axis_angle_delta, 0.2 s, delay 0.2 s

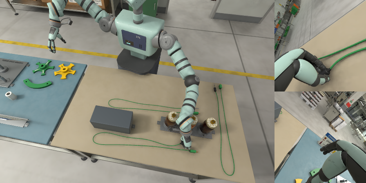R 420 -360 317, 0 0 -100, 100 0 0, 81, tips 13 -10 103, 18 89 104, 3 90 105. L 552 554 15, -15 -1 -99, -68 -73 11, 14, tips 13 -25 105, 17 -50 106, 3 -53 105. Base. Camera 866 378 916, -50 -22 -84, -43 90 1

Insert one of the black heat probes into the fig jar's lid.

right position: 0.0 0.1 0.0
left position: -0.1 0.0 -0.3; rotation: -0.50 0.86 -0.03 0.3; gripper: 0.0; thumb: 0.2 -1.8 -0.6; index: 0.0 0.9 -0.4; middle: 0.0 0.5 -0.2
base: 0.0 0.0 0.0
